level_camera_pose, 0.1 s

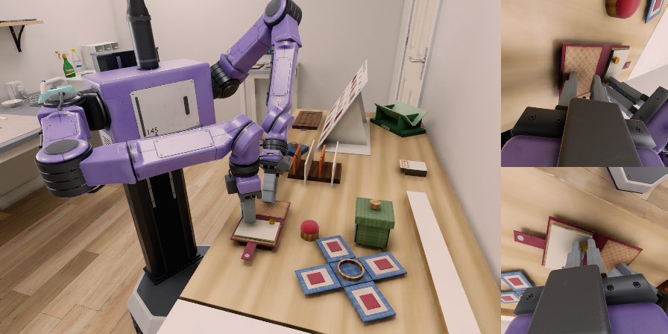R -29 456 610, 1 100 1, -24 -1 97, 13. L 25 457 681, -17 78 -61, -22 -63 -74, 25. Base. Camera 1303, -2 47 88, 100 5 0
R493614403501600501476499597013 L506614420483578439478437426025 B500500500

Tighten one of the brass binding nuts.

R493614403501600500533499594000 L506615420483578440478437425026
